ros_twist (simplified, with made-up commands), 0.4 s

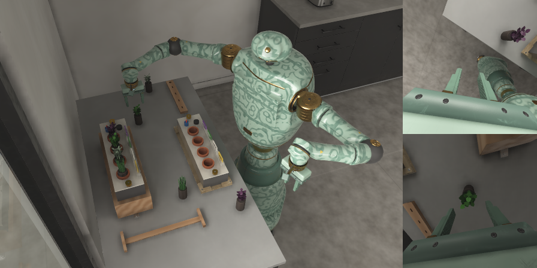R 491 -508 146, 0 -1 -100, 94 -35 0, 71. L 330 408 242, -1 1 -100, -5 -100 0, 38. Base. Camera 1163 839 1438, -44 -53 -72, -77 64 0

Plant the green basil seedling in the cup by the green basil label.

right_twist: {linear: {x: 0.006, y: 0.026, z: -0.103}, angular: {x: 0.00, y: 0.00, z: 0.00}}
right_gripper: {position: 0.071}
left_twist: {linear: {x: 0.000, y: 0.000, z: 0.000}, angular: {x: 0.00, y: 0.00, z: 0.00}}
left_gripper: {position: 0.038}
cmd_vel: {linear: {x: 0.000, y: 0.000}, angular: {z: 0.000}}
